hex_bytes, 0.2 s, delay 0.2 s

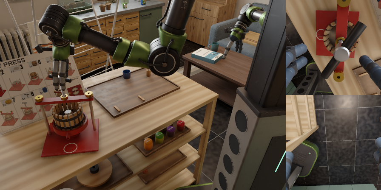R 516 565 1254, -3 100 5, 77 -1 64, 126, tips 0 -75 146, 12 74 147, -12 74 147. L -297 434 736, -13 99 -10, -9 9 99, 84, tips 0 51 146, 12 -50 147, -12 -50 147. Base. Camera 718, 0 56 83, 100 0 0

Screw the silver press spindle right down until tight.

7FF8048028008008000008008008008008008008008008007CB6D9815800800800457800800800800800800800800800800800800
